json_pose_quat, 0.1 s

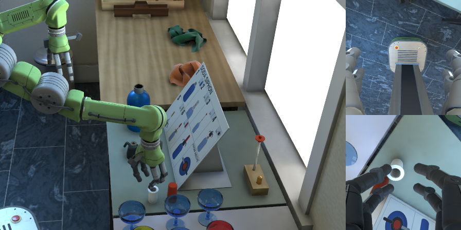R 522 -436 833, 0 0 -100, -37 93 0, 33, tips 18 -25 146, 18 24 146, -18 24 146, -18 -24 146. L 384 57 1013, 0 0 -100, 0 -100 0, 126, tips 18 74 147, 18 -74 147, -18 -74 147, -18 74 147. Base. Camera -26 -1551 1997, 40 71 -58, 89 -45 5
{"right": {"position": [0.522, -0.436, 0.833], "rotation": [0.001, 0.190, -0.982, 0.000], "gripper": 0.033, "thumb": [0.018, -0.025, 0.146], "index": [0.018, 0.024, 0.146], "middle": [-0.018, 0.024, 0.146], "ring": [-0.018, -0.024, 0.146]}, "left": {"position": [0.384, 0.057, 1.013], "rotation": [0.000, -1.000, 0.000, 0.001], "gripper": 0.126, "thumb": [0.018, 0.074, 0.147], "index": [0.018, -0.074, 0.147], "middle": [-0.018, -0.074, 0.147], "ring": [-0.018, 0.074, 0.147]}, "base": [0.000, 0.000, 0.000]}

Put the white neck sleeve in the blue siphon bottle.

{"right": {"position": [0.530, -0.445, 0.833], "rotation": [0.001, 0.121, -0.993, 0.000], "gripper": 0.034, "index": [0.018, 0.025, 0.147], "middle": [-0.018, 0.025, 0.147], "ring": [-0.018, -0.025, 0.147]}, "left": {"rotation": [0.000, -1.000, 0.000, 0.000]}}
